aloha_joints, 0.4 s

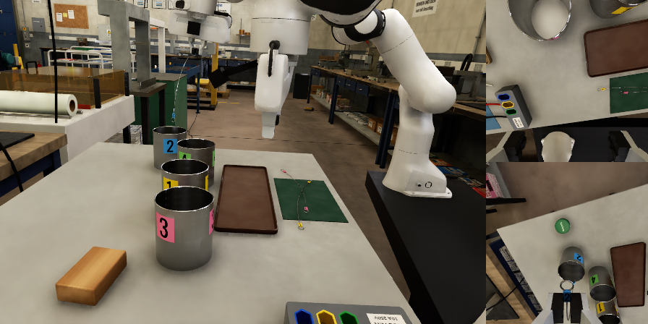R joints 6 39 6 49 -4 85 -74, 808 -241 345, 12 2 -99, -99 10 -12, 6. L joints 3 -18 4 138 1 60 6, 499 309 249, 0 0 -100, 0 -100 0, 80. Camera 454 852 364, 15 -93 -32, -98 -18 6
[0.046, -0.313, 0.066, 2.415, 0.023, 1.039, 0.097, 1.00, 0.101, 0.683, 0.105, 0.863, -0.066, 1.476, -1.290, 0.07]

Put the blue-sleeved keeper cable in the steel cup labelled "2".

[0.046, -0.313, 0.066, 2.414, 0.024, 1.040, 0.097, 1.00, 0.081, 0.752, 0.100, 0.779, -0.069, 1.395, -1.313, 0.00]
